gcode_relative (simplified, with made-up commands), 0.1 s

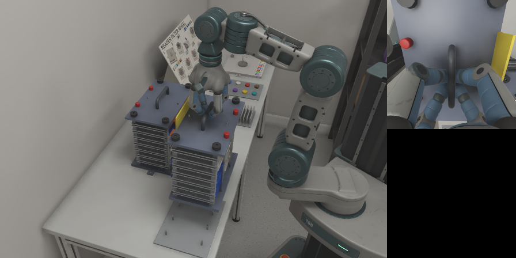R 276 -356 353, 0 0 -100, -25 -97 0, 7, tips 0 -13 155, 13 0 156, 0 13 156, -13 0 156. Base. Camera 874 244 951, -53 -59 -62, -75 67 1

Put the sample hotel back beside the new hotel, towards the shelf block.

G91 G1 X-17.8 Y-11.2 Z0.3 A0.0 B0.0 C0.0 S0.0
